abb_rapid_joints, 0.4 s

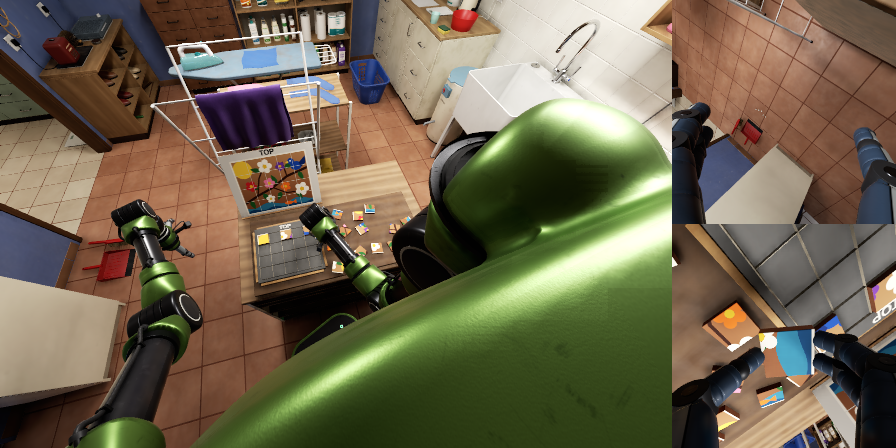R joints -3 -6 100 -22 -108 -33, 452 -243 92, 35 1 -94, 76 58 29, 43, tips 0 -27 145, 12 34 147, -12 34 147. L joints 0 37 56 0 -104 0, 727 221 182, 48 0 -88, -88 0 -48, 126, tips 0 75 145, 12 -74 147, -12 -74 147. Torso joints 798. Base. Head -37 61. Camera 87 -39 955, 38 -29 -88, -60 -80 0
T_ROB_R: MoveAbsJ [-2.8,-5.8,100.2,-22.0,-107.6,-33.1], vmax, fine, tool0;
T_ROB_R: g_MoveTo 43.4;
T_ROB_R: Set_thumb [0.0,-26.7,145.2];
T_ROB_R: Set_index [11.5,34.1,146.8];
T_ROB_R: Set_middle [-11.5,33.6,146.6];
T_ROB_L: MoveAbsJ [0.0,37.0,55.9,0.0,-104.3,0.0], vmax, fine, tool0;
T_ROB_L: g_MoveTo 126.1;
T_ROB_L: Set_thumb [0.0,75.2,145.4];
T_ROB_L: Set_index [11.5,-74.1,146.5];
T_ROB_L: Set_middle [-11.5,-74.1,146.5];
Set_torso [797.9];
Set_base [0.0,0.0,0.0];
Set_head [-36.7,61.2];

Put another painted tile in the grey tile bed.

T_ROB_R: MoveAbsJ [-20.1,-0.5,92.0,-36.5,-102.4,-66.1], vmax, fine, tool0;
T_ROB_R: g_MoveTo 28.4;
T_ROB_R: Set_thumb [0.0,-16.7,142.5];
T_ROB_R: Set_index [11.5,26.8,145.8];
T_ROB_R: Set_middle [-11.5,24.7,145.0];
Set_base [-0.1,-0.1,0.0];
Set_head [-36.6,61.2];
